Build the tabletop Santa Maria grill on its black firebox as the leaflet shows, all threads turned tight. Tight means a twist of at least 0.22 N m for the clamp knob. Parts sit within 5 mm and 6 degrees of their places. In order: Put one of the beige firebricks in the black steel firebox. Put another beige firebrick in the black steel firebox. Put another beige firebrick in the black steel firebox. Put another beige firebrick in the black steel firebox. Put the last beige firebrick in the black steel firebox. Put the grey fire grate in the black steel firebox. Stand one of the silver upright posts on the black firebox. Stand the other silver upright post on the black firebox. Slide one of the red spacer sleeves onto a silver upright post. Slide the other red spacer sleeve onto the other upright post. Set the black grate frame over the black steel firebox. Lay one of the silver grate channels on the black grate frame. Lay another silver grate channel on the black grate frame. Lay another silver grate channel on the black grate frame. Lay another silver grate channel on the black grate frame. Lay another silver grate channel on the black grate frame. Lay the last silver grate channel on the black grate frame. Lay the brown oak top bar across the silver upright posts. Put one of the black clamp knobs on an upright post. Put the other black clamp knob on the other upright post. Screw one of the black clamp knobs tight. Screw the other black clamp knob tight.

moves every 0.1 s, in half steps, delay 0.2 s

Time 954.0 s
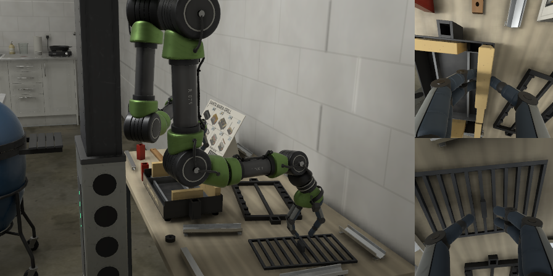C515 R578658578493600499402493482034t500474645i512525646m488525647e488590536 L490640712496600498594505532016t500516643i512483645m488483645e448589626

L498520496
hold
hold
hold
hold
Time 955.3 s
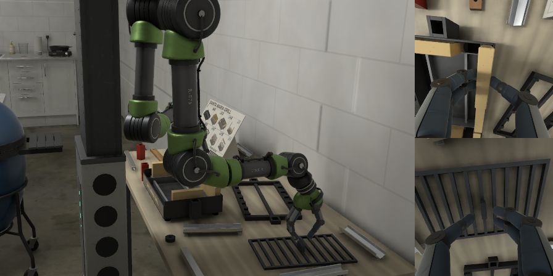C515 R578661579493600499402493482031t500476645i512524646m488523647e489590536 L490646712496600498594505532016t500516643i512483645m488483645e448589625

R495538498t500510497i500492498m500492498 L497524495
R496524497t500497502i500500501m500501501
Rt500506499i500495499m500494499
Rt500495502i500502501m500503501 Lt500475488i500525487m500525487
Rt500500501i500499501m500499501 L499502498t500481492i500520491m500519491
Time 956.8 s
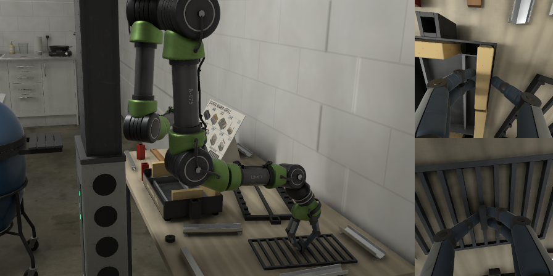C515 R577669578493600499402493482007t500487645i512511646m488511646e490590536 L490651711495600499595505532026t500521644i512478646m488478646e448589625

Rt500530481i500476487 Lt500503501
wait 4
R500494500
hold
hold
hold
R500480500 L497484499499498498500
R500466500 L498470501
R499444503499506498500 L500446500
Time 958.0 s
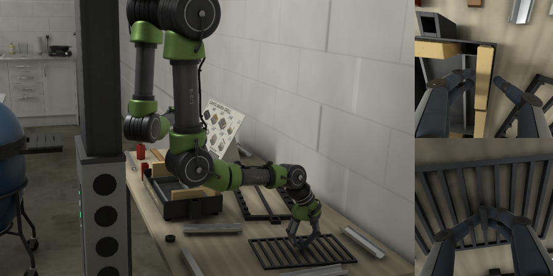C515 R577669578493600499402493482005t500488644i512511646m488511646e490590537 L490650711495600499595505532033t500526646i512476647m488476646e448589625

R500428504499514498500 L503430501502500499500
R501422515500526500500 L519422506502502499500
R506416524500536500500 L534424509503506496500t500504500i500496500m500496500
R510420537501544502500 L539442511504504498500m500495500
R515422546499548503500 L534462509507500501500i500496500m500496500
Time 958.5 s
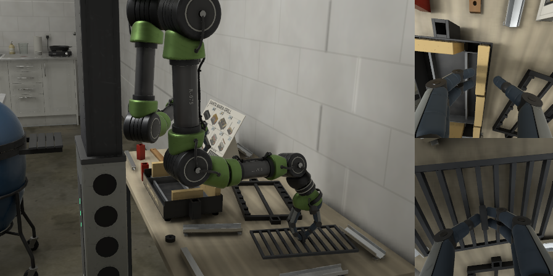C515 R577659579493600499401493490005t500488644i512511646m488511646e489590536 L492640712496600499595504532033t500526646i512475647m488475646e448589625

R516426553499550503500 Li500498500
R517426554499550503500 L508490503
R518424556499550503500t500529482i500475486
R519424555501550502500
R518428553501550502500
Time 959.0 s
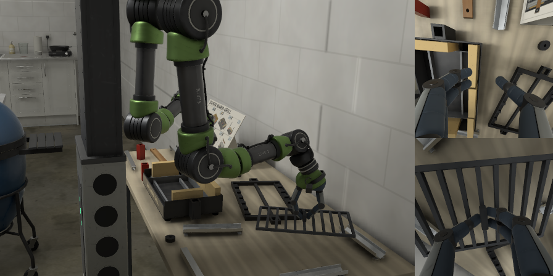C515 R580646589491600501403491521005t500488644i512511646m488511646e496590541 L497634714496600503595503532042t500530646i512471647m488471647e448590628

R518432552501550502500
R516438548499550503500
R514442545499548503500
R510452537499546503500
R507462528501542502500
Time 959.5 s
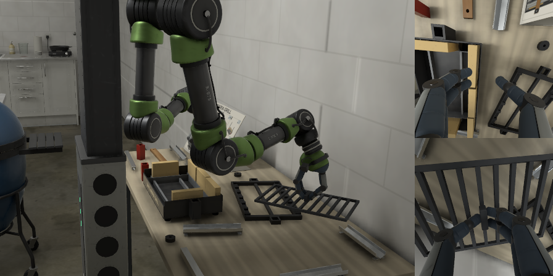C515 R584634599491599505415490552005t500488644i512511646m488511646e506588550 L497633714496600503595503532042t500530646i512471647m488471647e448590628

R504474516501534502500
R502482508501524502500
hold
hold
R497492499500502500500
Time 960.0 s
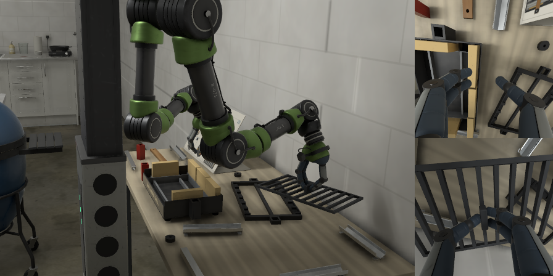C515 R586630604491599507430489571005t500488644i512511646m488511646e513585556 L497633714496600503595503532042t500530646i512471647m488471647e448590628

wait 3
R498492496
hold
hold
R498494496
hold
hold
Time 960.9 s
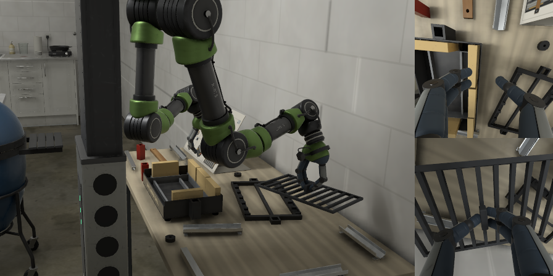C515 R586630604491599507431489572005t500488644i512511646m488511646e513585557 L497633714496600503595503532042t500530646i512471647m488471647e448590628

R498492496
hold
Rt500529483i500474485m500474486
hold
B499501500
B495505500
B490511500
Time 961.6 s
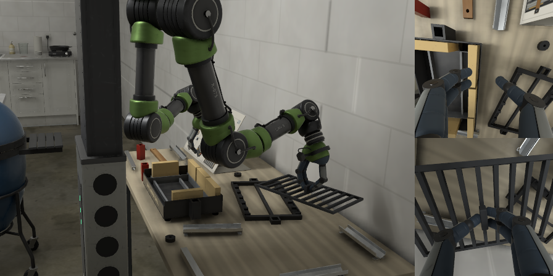C515 R586630604491599507431489572005t500488644i512511646m488511646e513585557 L497633714496600503595503532042t500530646i512471647m488471647e448590628

B484518500
B479524500
B473530499
B469535499
B465539499
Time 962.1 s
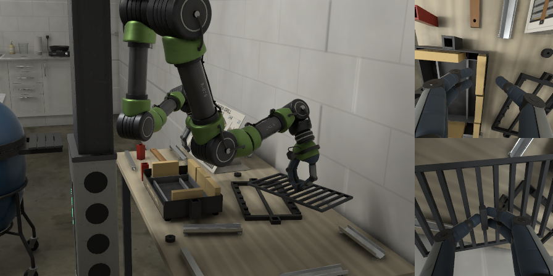C515 R576630608491599507431488572005t500488644i512511646m488511646e505585561 L488633718496600503595503531042t500530646i512471647m488471647e440589632

B461543500
B457547500
B455550499
B453552499
B451554499
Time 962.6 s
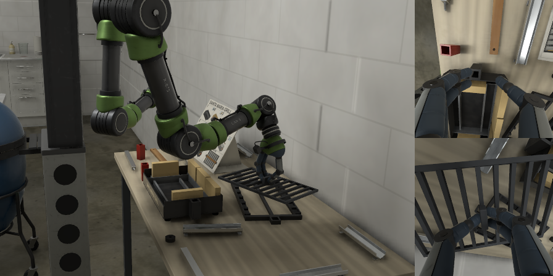C515 R551630623491599507431489572005t500488644i512511646m488511646e481585575 L463633733496600503595503531042t500530646i512471647m488471647e416590646

B450556500
B450556499
B450555499
B451554499
B453553500
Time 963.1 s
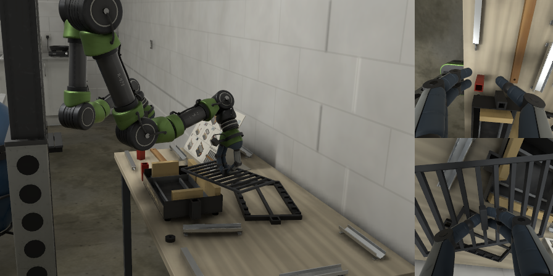C515 R517630642491599507432489572005t500488644i512511646m488511646e448585593 L430633752496600503595503531042t500530646i512471647m488471647e383590665

B455550500
B458547499
B461543499
B465539499
Rt500528484 B469534500
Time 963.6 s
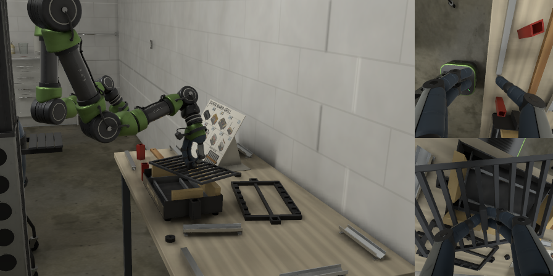C515 R487630659491599507432489572005t500488644i512511646m488511646e417585611 L399634769496600503595503531042t500530646i512471647m488471647e352590683

L500498496 B474529500
B479524500
B484518500
B489512500
hold
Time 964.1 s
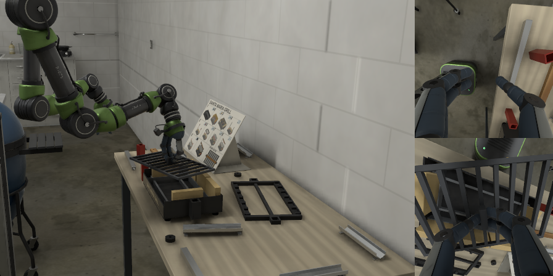C515 R468630669491599507432489572005t500488644i512511646m488511646e397585622 L381634780496600503595503531042t500530646i512471647m488471647e332590694

hold
hold
hold
hold
hold
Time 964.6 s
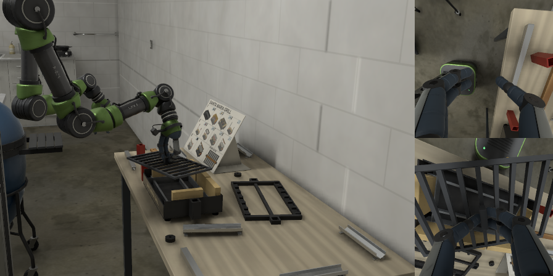C515 R467630670491599507432489572005t500488644i512511646m488511646e394585624 L379634781496600503595503531042t500530646i512471647m488471647e329590696

hold
hold
hold
hold
R501494497500506500500 L507502501504504500500
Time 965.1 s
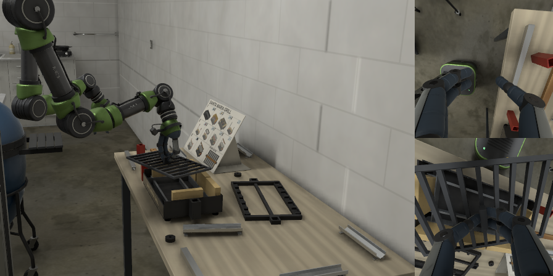C515 R466630670491599507432489572005t500488644i512511646m488511646e393585624 L379634781496600503595503531042t500530646i512471647m488471647e329590696

R502494499500514500500 L518510504510510502500
R507500505499526498500 L543526514516514501500
R516508510499534498500 L567542522521516502500
R524518517499540498500 L588556527521514501500
R530524518499544498500 L598566524517510503500
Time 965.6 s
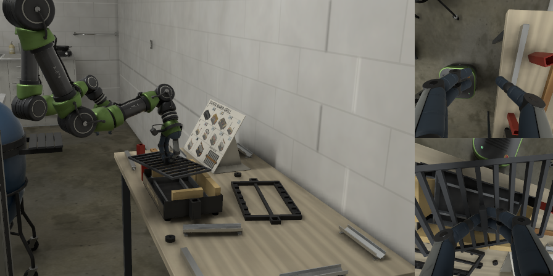C515 R467630671492599507438489578005t500488644i512510646m488511646e394584625 L383636782495600508596502526042t500530646i512471647m488471647e329590697

R529526517501542497500 L600576520512504501500
R527524513501540497500 L597580518509498500500
R518518509501530497500 L586580514504492498500
R511512503502522499500 L573574512501490497500
R503504501502514499500 L554560508500488496500
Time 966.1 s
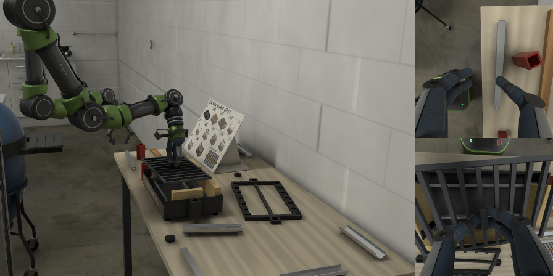C515 R473637674495599509461490591005t500488644i512511646m488511646e401581630 L401650788494598517597502522042t500530646i512471647m488471647e332590705

L535546507500490496500
L517528503500492496500
hold
Ri500473484
hold
